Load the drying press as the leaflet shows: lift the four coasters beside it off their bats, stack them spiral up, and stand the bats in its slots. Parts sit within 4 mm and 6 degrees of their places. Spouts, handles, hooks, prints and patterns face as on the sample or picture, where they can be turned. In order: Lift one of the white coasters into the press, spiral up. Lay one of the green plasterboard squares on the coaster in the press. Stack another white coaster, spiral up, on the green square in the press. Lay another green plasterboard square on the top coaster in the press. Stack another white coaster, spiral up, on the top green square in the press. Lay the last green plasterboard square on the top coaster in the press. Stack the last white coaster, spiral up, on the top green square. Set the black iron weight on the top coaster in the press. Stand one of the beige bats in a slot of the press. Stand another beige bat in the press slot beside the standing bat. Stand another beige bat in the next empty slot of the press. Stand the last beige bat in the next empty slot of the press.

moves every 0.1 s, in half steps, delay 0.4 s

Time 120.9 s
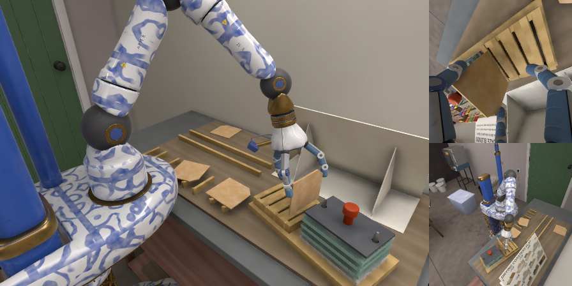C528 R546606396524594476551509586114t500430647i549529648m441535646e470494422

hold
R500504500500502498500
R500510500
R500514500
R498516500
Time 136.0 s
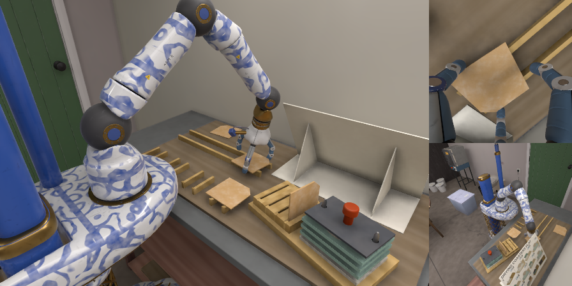C528 R525630464485597521539487591120t500428646i555532647m441535647e484510431

R493450509
R495468508
R500484502
hold
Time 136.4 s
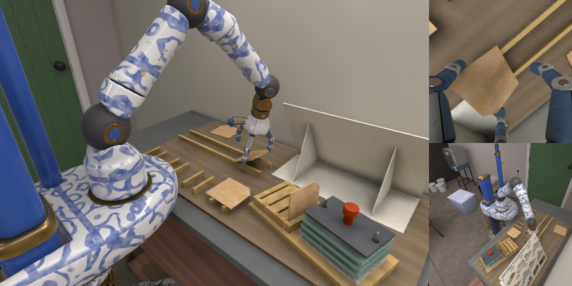C528 R524620466485597521539487591120t500428646i555532647m440535647e480505430

hold
R500500500
Rt500504501i498499501m504496501
R500498500t500508501i493496501m509493501
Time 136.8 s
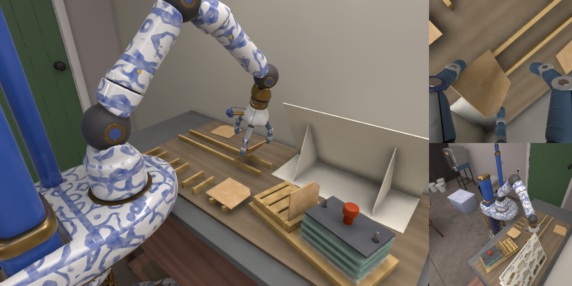C528 R523614467485597521539487591120t500428646i555532647m440535647e476501429

R500496500t500509502i492495501m510492502
R500494500t500510501i492495500m511491501
R500492500498500500500
R500482500m509489501
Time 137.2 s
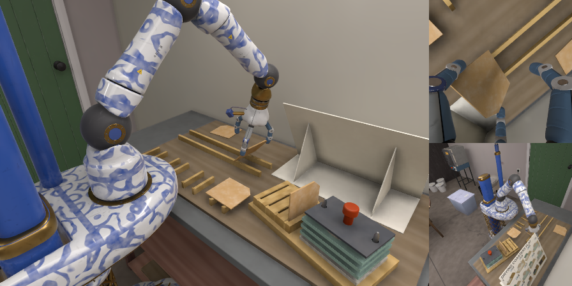C528 R523614467485597521539487591119t500428646i554531647m441535647e476501429

R500472500498502498500
R498466498496502498500
R501466492496500498500t500507501i502501500m506489501
R507474477496500498500t500505501i504503500m504491501
